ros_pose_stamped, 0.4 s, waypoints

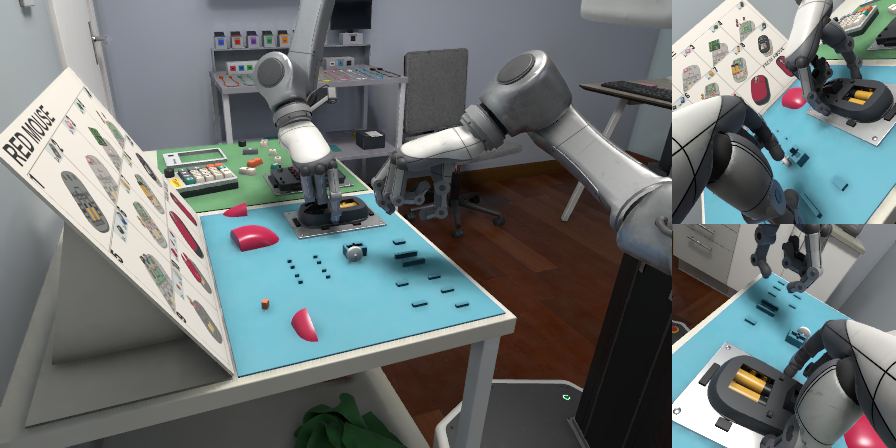R 519 -38 27, -14 -3 -99, -33 94 2, 44, tips 12 10 132, 16 92 134, 7 48 71, -11 45 64. L 398 77 67, 17 0 -99, -99 -1 -17, 20, tips 16 -25 122, 17 -76 124, 7 -47 80, -10 -44 71. Base. Camera 495 720 363, 1 -90 -44, -100 -1 0
right_pose: {position: {x: 0.5191, y: -0.0379, z: 0.0273}, orientation: {x: 0.170, y: -0.983, z: 0.003, w: 0.073}}
right_gripper: {position: 0.0440}
right_thumb: {thumb_x: 0.0120, thumb_y: 0.0096, thumb_z: 0.1323}
right_index: {index_x: 0.0163, index_y: 0.0918, index_z: 0.1338}
right_middle: {middle_x: 0.0071, middle_y: 0.0477, middle_z: 0.0713}
right_ring: {ring_x: -0.0107, ring_y: 0.0449, ring_z: 0.0637}
left_pose: {position: {x: 0.3983, y: 0.0773, z: 0.0668}, orientation: {x: -0.707, y: 0.702, z: -0.060, w: 0.062}}
left_gripper: {position: 0.0201}
left_thumb: {thumb_x: 0.0155, thumb_y: -0.0254, thumb_z: 0.1225}
left_index: {index_x: 0.0175, index_y: -0.0764, index_z: 0.1239}
left_middle: {middle_x: 0.0068, middle_y: -0.0469, middle_z: 0.0799}
left_ring: {ring_x: -0.0104, ring_y: -0.0438, ring_z: 0.0710}
base: {forward: 0.0000, left: 0.0000, turn_left: 0.000}

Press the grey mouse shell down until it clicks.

right_pose: {position: {x: 0.5191, y: -0.0379, z: 0.0433}, orientation: {x: 0.170, y: -0.983, z: 0.003, w: 0.073}}
right_gripper: {position: 0.0444}
right_thumb: {thumb_x: 0.0123, thumb_y: 0.0088, thumb_z: 0.1321}
right_index: {index_x: 0.0163, index_y: 0.0928, index_z: 0.1338}
right_middle: {middle_x: 0.0071, middle_y: 0.0472, middle_z: 0.0791}
right_ring: {ring_x: -0.0107, ring_y: 0.0435, ring_z: 0.0707}
left_pose: {position: {x: 0.3981, y: 0.0774, z: 0.0669}, orientation: {x: -0.707, y: 0.701, z: -0.064, w: 0.061}}
left_thumb: {thumb_x: 0.0156, thumb_y: -0.0253, thumb_z: 0.1228}
left_index: {index_x: 0.0170, index_y: -0.0765, index_z: 0.1236}
left_middle: {middle_x: 0.0067, middle_y: -0.0468, middle_z: 0.0806}
left_ring: {ring_x: -0.0104, ring_y: -0.0438, ring_z: 0.0718}
base: {forward: -0.0003, left: 0.0000, turn_left: 0.000}
